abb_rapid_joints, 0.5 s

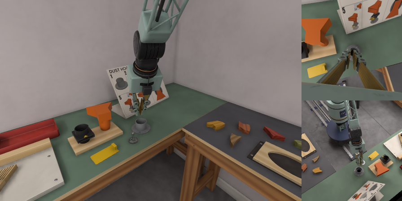R joints 21 39 94 1 23 -1, 921 -335 125, 38 -13 -92, -36 -93 -1, 9. Torso joints 38. Camera 396 31 487, 69 -58 -44, -64 -77 1
MoveAbsJ [20.8,38.9,94.2,1.2,23.5,-0.8], vmax, fine, tool0;
g_MoveTo 9.5;
Set_torso [38.0];

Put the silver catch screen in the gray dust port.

MoveAbsJ [17.7,36.0,104.6,-0.8,16.2,1.0], vmax, fine, tool0;
g_MoveTo 36.0;
